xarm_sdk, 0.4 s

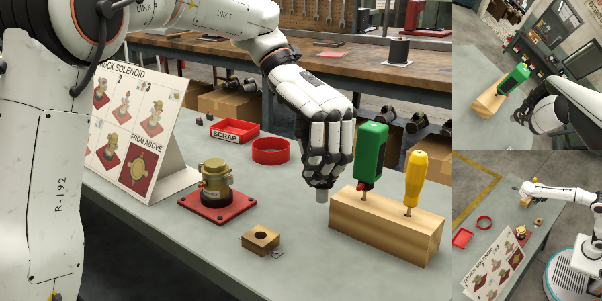R 562 -125 153, -15 -7 -99, -14 -99 9, 1, tips 21 55 177, 31 82 179, 6 73 176, -18 72 173, -39 75 155. Base. Camera -66 -350 499, 75 51 -42, 54 -84 -4
arm.set_servo_cartesian([562.1, -125.2, 152.9, 174.6, 8.2, -9.0])
arm.set_gripper_position(9)
arm.move_thumb(20.6, 54.7, 176.7)
arm.move_index(30.8, 81.6, 179.3)
arm.move_middle(5.9, 73.3, 176.2)
arm.move_ring(-17.8, 72.2, 172.9)
arm.move_little(-39.4, 75.0, 155.4)
base.move(0.0, 0.0, 0.0)

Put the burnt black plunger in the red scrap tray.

arm.set_servo_cartesian([597.8, -70.2, 172.6, 174.9, 8.5, 6.8])
arm.set_gripper_position(0)
arm.move_thumb(24.2, 67.5, 172.7)
arm.move_index(29.5, 69.7, 175.2)
arm.move_middle(5.8, 73.2, 176.2)
arm.move_ring(-17.8, 72.1, 172.9)
arm.move_little(-39.4, 74.9, 155.4)
base.move(-0.1, -0.2, 0.0)
